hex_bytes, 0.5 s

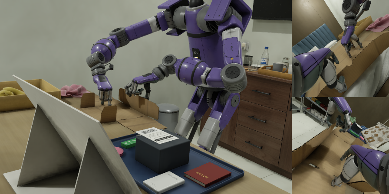R -170 399 1383, 0 100 -1, 47 -1 -88, 50, tips 16 2 126, 15 89 128, 6 45 62, -10 44 55. L -32 353 1328, -26 96 -8, 93 27 26, 28, tips 15 -17 108, 16 -76 108, 6 -44 74, -10 -40 66. Base. Camera 417, 1 25 97, 100 -4 0

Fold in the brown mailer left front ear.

800800800800800800A3D8027F48067FC7F87FE80080080E8007F280D657A6461E7AD8348F09548008758777EC76C897800800800800800800800800800
